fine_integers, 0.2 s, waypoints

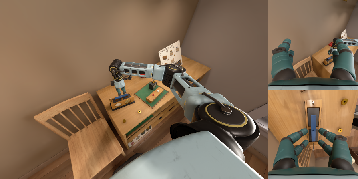R 535 -196 156, 0 -1 -100, -99 16 0, 27, tips 18 -22 131, 19 22 131, -19 22 131, -19 -22 131. L 436 198 561, 79 -60 -14, -61 -79 -1, 112, tips 19 66 131, 19 -66 131, -19 -66 131, -19 66 131. Base. Head -33 48. Camera 120 -42 671, 55 -37 -75, -55 -83 0
53502,-19631,15601,20329,-23901,62,2740,1842,-2187,13137,1857,2173,13125,-1857,2170,13099,-1857,-2162,13110,43649,19810,56092,19903,-6815,17275,11170,1858,6612,13103,1857,-6615,13100,-1857,-6615,13100,-1857,6615,13100,0,0,0,-5836,8450

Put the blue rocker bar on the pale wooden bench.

53521,-19578,14174,20366,-23959,3,2778,1843,-2181,13147,1857,2211,13134,-1857,2158,13138,-1857,-2199,13119,43556,19765,56128,19889,-6831,17278,11170,1858,6612,13103,1857,-6616,13100,-1857,-6616,13100,-1857,6616,13100,-11,-9,0,-5833,8447
